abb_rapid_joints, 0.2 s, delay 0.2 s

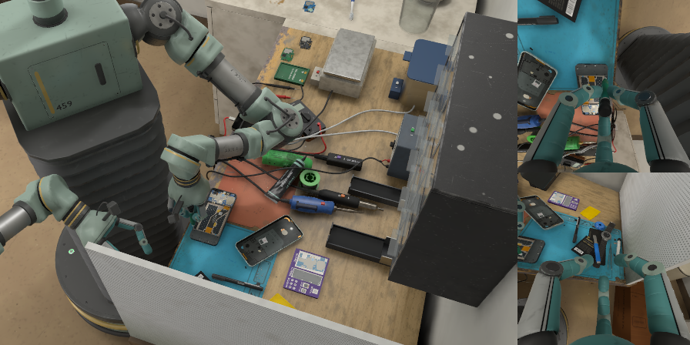R joints 78 31 -127 142 15 -94 -130, 411 -30 141, 71 50 -50, 49 -86 -15, 36, tips 0 -26 146, 23 13 147, -22 12 146. L joints 49 33 -63 134 126 -149 -138, 333 134 99, 0 0 -100, -29 -96 0, 7, tips 0 14 146, 10 -5 147, -8 -3 146. Torso joints 377. Base. Camera 1015 -79 1259, -50 29 -82, 48 87 1
T_ROB_R: MoveAbsJ [77.9,31.0,-126.6,142.2,14.9,-94.1,-130.4], vmax, fine, tool0;
T_ROB_R: g_MoveTo 35.5;
T_ROB_R: Set_thumb [0.0,-25.9,146.5];
T_ROB_R: Set_index [22.8,13.1,146.8];
T_ROB_R: Set_middle [-21.7,12.5,146.2];
T_ROB_L: MoveAbsJ [48.8,32.9,-63.4,133.6,126.2,-149.4,-138.0], vmax, fine, tool0;
T_ROB_L: g_MoveTo 6.6;
T_ROB_L: Set_thumb [0.0,14.4,146.2];
T_ROB_L: Set_index [9.7,-4.7,146.8];
T_ROB_L: Set_middle [-8.1,-3.2,146.0];
Set_torso [376.8];
Set_base [0.0,0.0,0.0];

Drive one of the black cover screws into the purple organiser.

T_ROB_R: MoveAbsJ [77.9,31.0,-126.6,142.3,15.0,-94.1,-130.4], vmax, fine, tool0;
T_ROB_R: g_MoveTo 35.7;
T_ROB_R: Set_thumb [0.0,-25.4,146.1];
T_ROB_R: Set_index [22.3,13.2,146.2];
T_ROB_R: Set_middle [-21.9,12.5,146.2];
T_ROB_L: MoveAbsJ [48.9,33.5,-64.6,133.3,123.4,-146.5,-140.5], vmax, fine, tool0;
T_ROB_L: g_MoveTo 16.2;
T_ROB_L: Set_thumb [1.0,-13.7,128.2];
T_ROB_L: Set_index [-11.5,17.4,126.7];
T_ROB_L: Set_middle [7.2,11.9,132.9];
Set_base [-0.1,0.1,0.0];
